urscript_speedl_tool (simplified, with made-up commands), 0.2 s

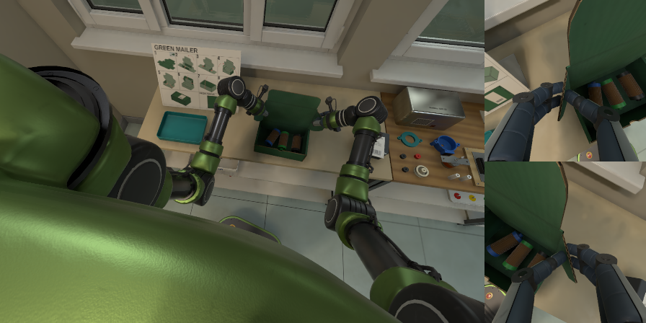R 330 719 499, -7 80 60, 91 -20 37, 0, tips 0 -6 143, 12 7 146, -12 10 146. L 79 721 551, 28 82 49, 75 13 -65, 0, tips 0 6 143, 12 -8 146, -12 -9 145. Base. Camera 909, 0 92 39, 100 0 0

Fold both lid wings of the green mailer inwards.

right: speedl(in_tool([-0.044, 0.005, -0.028, -0.13, -0.32, 1.24]), a=5)
right: rq_move(255)
right: set_thumb([0.000, -0.006, 0.007])
right: set_index([0.000, 0.000, 0.000])
right: set_middle([0.000, -0.007, -0.003])
left: speedl(in_tool([0.036, 0.110, 0.024, -0.18, -0.09, -1.04]), a=5)
left: rq_move(255)
left: set_thumb([0.000, 0.006, 0.003])
left: set_index([0.000, 0.000, 0.000])
left: set_middle([0.000, 0.000, 0.000])
set_base([0.000, 0.000, 0.00])
